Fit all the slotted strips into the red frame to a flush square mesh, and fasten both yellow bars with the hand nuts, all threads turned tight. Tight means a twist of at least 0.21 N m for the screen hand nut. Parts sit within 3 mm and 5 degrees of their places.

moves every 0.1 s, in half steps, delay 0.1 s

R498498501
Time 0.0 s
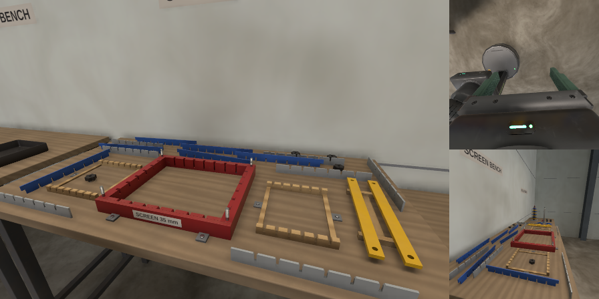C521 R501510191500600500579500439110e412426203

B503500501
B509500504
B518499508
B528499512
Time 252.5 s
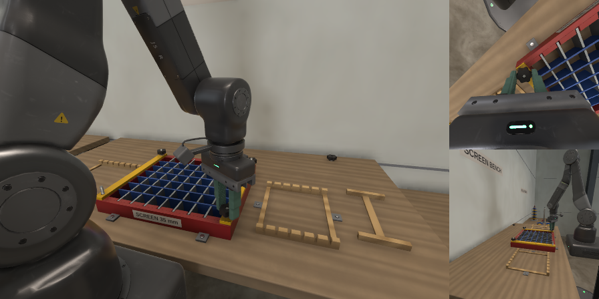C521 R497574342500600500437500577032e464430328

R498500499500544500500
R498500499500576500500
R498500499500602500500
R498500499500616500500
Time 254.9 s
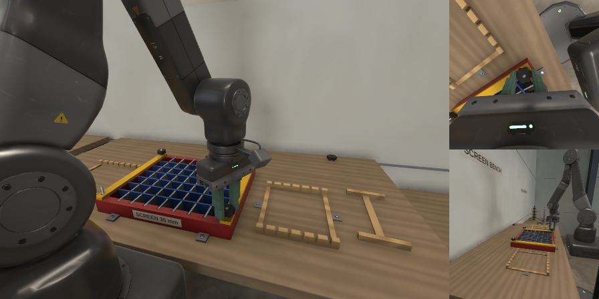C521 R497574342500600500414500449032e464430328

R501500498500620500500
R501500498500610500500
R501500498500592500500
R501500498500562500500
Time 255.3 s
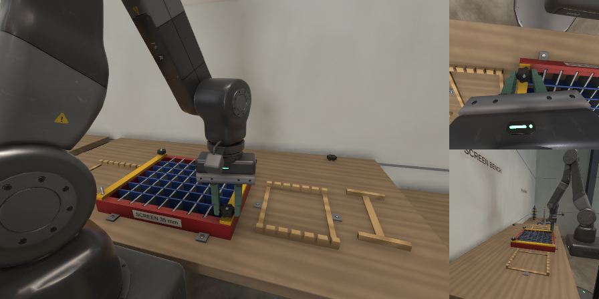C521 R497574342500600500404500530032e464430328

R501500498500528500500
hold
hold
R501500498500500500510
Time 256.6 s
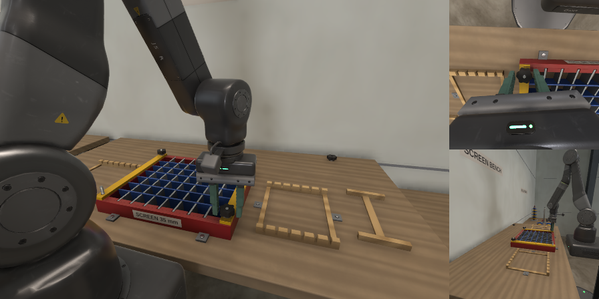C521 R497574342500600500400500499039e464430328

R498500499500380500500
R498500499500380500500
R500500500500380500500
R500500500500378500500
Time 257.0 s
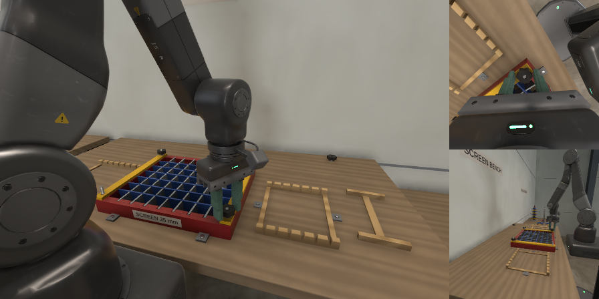C521 R497574342500600500438500422039e464430329

R500498500500378500500
R498498499500380500500
R498500499500380500500
R498500499500380500500
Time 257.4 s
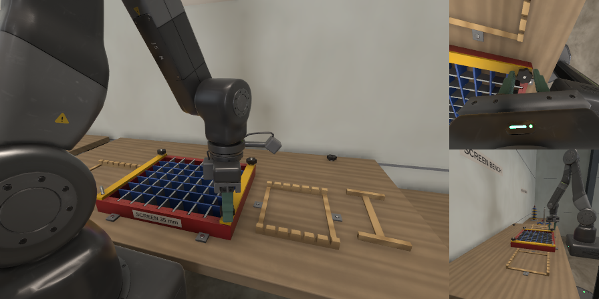C521 R497574342500600500522500403039e464430329

R501500498500380500500
R501498498500380500500
R498498499500378500500
R498500499500378500500
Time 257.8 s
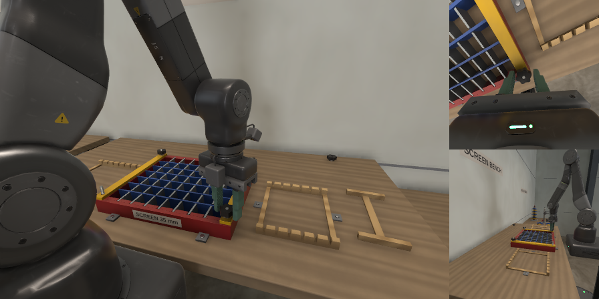C521 R497574342500600500590500456039e464430328

R498500499500380500500
R500500500500380500500
R500500500500380500500
R498500499500380500500
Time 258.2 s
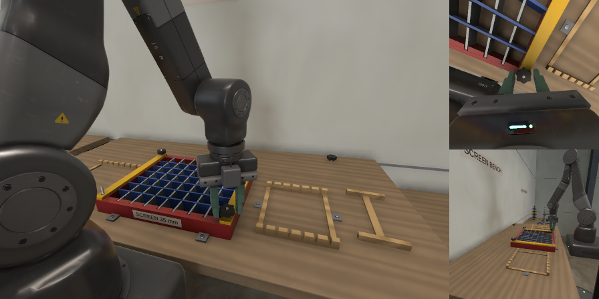C521 R497574342500600500590500543039e464430329

R498498499500380500500
R498498499500378500500
R500500500500378500500
R500500500500380500500
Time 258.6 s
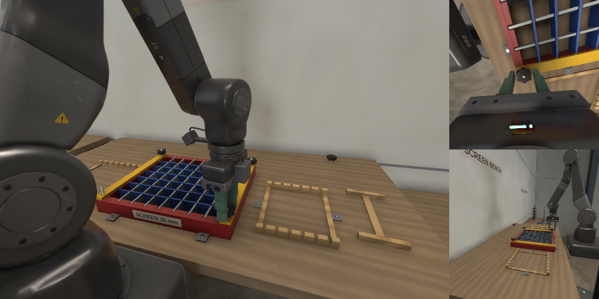C521 R497574342500600500523500597039e464430329

R500500500502384501500
R498498499502400501500
R499498498500422500461
R498500499500454500500
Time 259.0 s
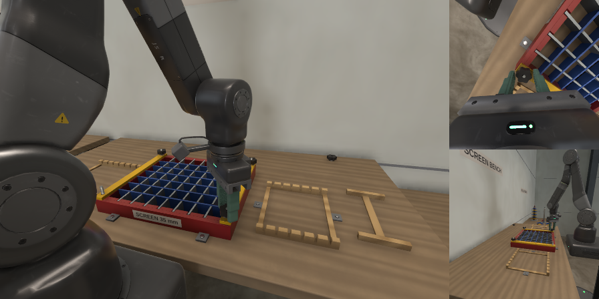C521 R497574342500600500447500585039e464430328

hold
hold
hold
hold
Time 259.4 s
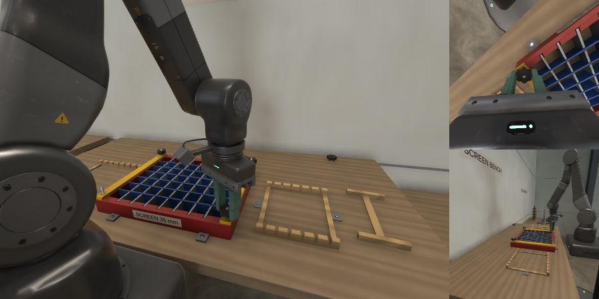C521 R497574342499600500436500577032e464430329

R500498500501506498500
R500500500501530498500
R500500500500560500500
R500500500500590500500
R500500500500610500500
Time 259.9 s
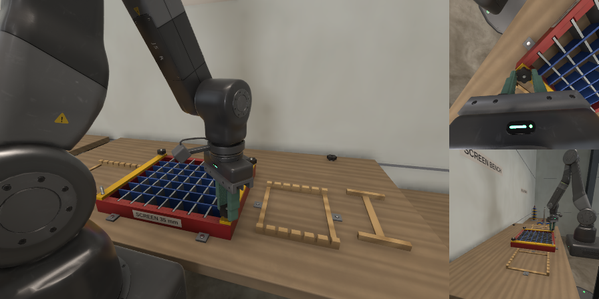C521 R497574342500600500463500593032e464430328

R500500500500618500500
R500500500500620500500
R500500500500620500500
R500500500500620500500
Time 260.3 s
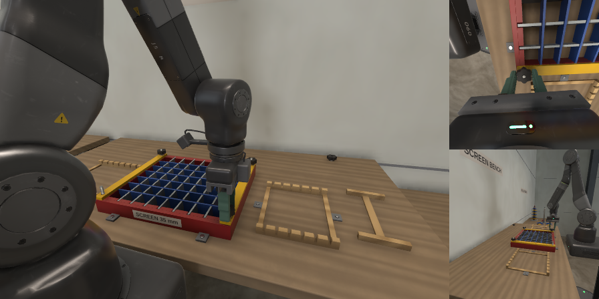C521 R497574342500600500547500588032e464430328

R500500500500620500500
R500500500500622500500
R499500502500622500500
R499500502500620500500
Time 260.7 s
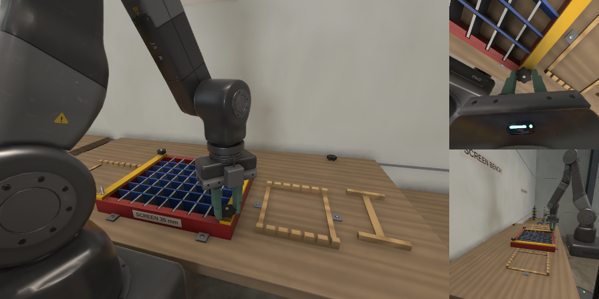C521 R497574342500600500598500518032e464430329

R499500502500620500500
R500500500500622500500
R502500501500622500500
R502500501500620500500
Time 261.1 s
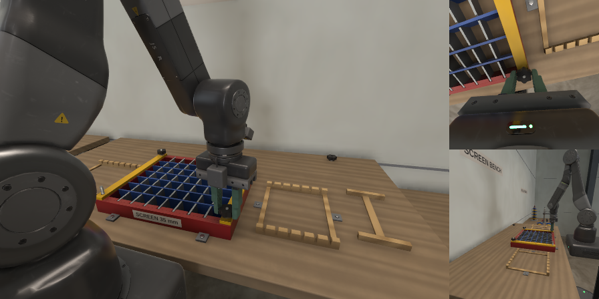C521 R497574342500600500576500435032e464430329

R502500501500620500500
R502500501500620500500
R502500501500620500500
R502500501500622500500
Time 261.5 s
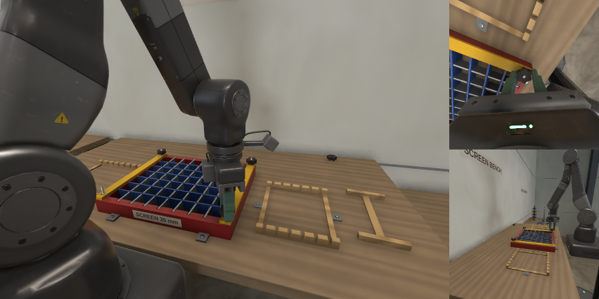C521 R497574342500600500497500400032e464430329

R502500501500622500500
R502500501500620500500
R502500501500620500500
R501500498501622498500
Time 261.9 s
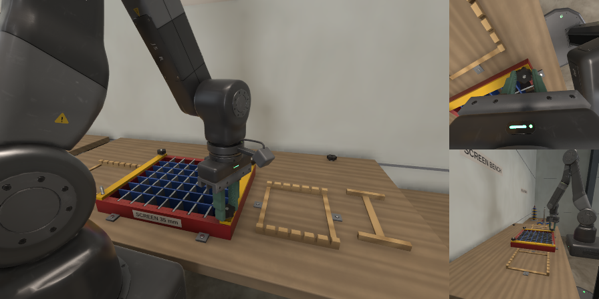C521 R497574342500600500420499440032e464430329

R501500498501622498500
R501500498500618500500
R501500498500600500500
R501500498500578500500
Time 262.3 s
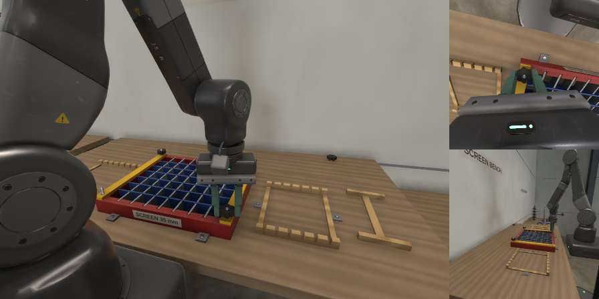C521 R497574342500600500403500522032e465430329

R501500498500544500500
R501500498500516500500
hold
hold
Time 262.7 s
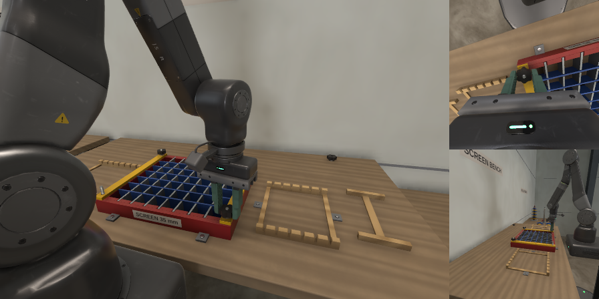C521 R497574342500600500413500548032e465430329

R500500500500498500510
R500500500500498500507
hold
hold
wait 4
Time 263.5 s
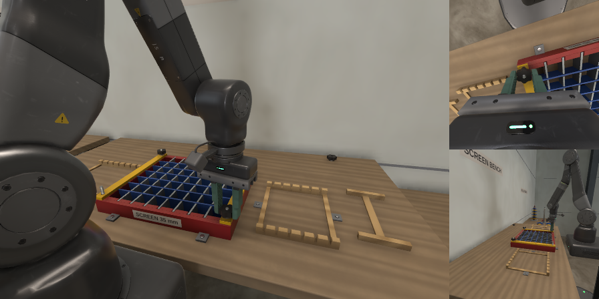C521 R497574342500600500412500548039e465430329

R499498498500496500500
R499498498501470498500
R498500499501440498500
R498500499500410500500
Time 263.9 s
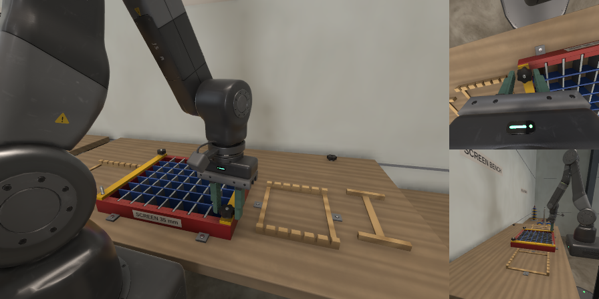C521 R497574342500600500406500534039e464430329

R500500500500390500500
R500498500500382500500
R498498499500380500500
R498500499500380500500
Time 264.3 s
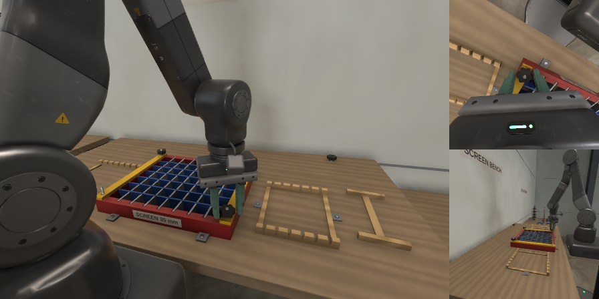C521 R497574342500600500410500456039e464430329

R498500499500380500500
R500500500500378500500
R500500500500378500500
R500500500500380500500
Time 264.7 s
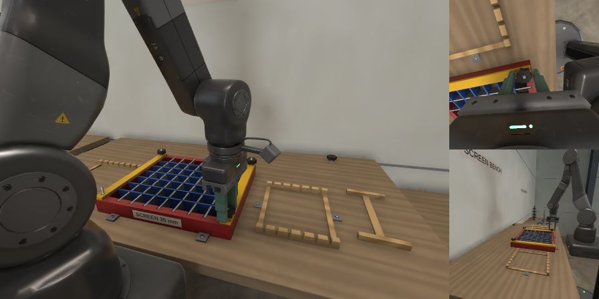C521 R497574342500600500478500402039e465430329

R498498499500380500500
R498498499500380500500
R498500499500380500500
R500500500500380500500
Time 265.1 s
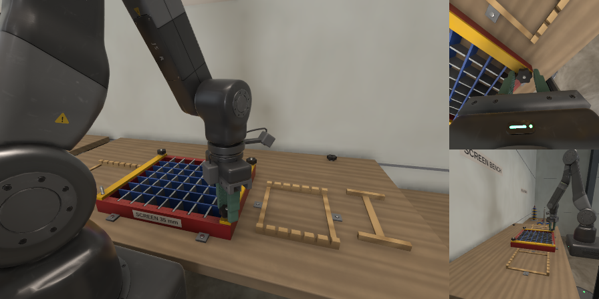C521 R497574342500600500562500422039e464430329

R500500500500378500500
R499500498500378500500
R499500498500380500500
R498498499501380498500
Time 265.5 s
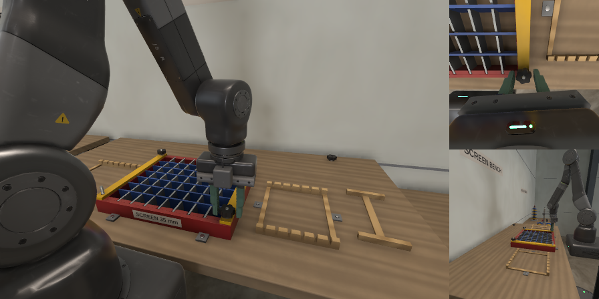C521 R497574342500600500600500500039e465430329

R500498500501380498500
R498500499500380500500
R500500500500380500500
R500500500500380500500
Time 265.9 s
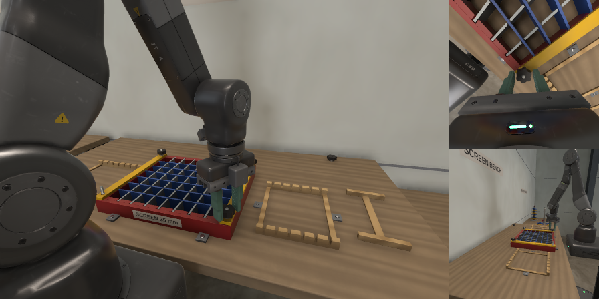C521 R497574342500600500563500578039e464430329

R498498499500380500500
R498498499500378500500
R498500499500382500500
R500500500500400500500
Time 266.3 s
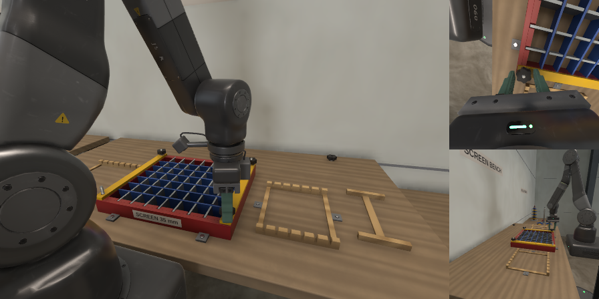C521 R497574342500600500479500598039e464430329

R500500500500422500461
R498500499500456500500
R499500498500484500500
hold
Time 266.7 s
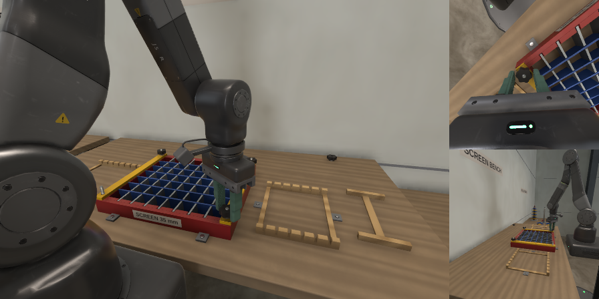C521 R497574342500600500437500577032e465430329

hold
hold
R500498500500506500500
R500498500500530500500
R500498500500560500500
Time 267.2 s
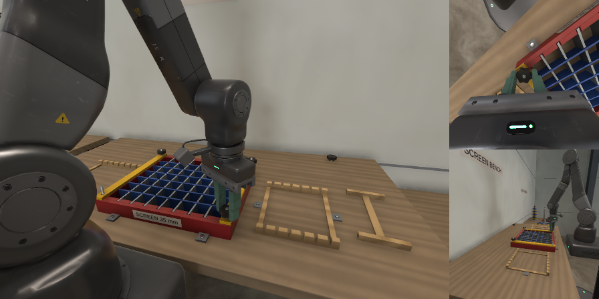C521 R497574342500600500440500580031e465430329

R500498500500590500500
R500498500501610498500
R500498500501618498500
R500498500500620500500
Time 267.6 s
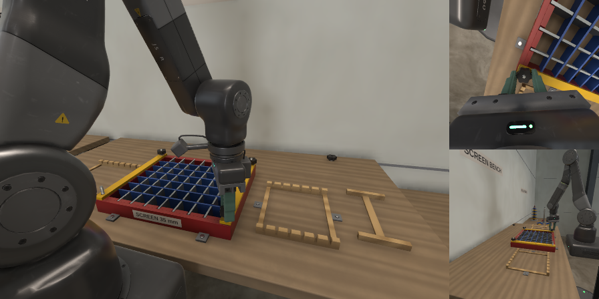C521 R497574342500600500504500600031e465430329

R500498500500622500500
R500498500500622500500
R500498500500620500500
R500498500500620500500
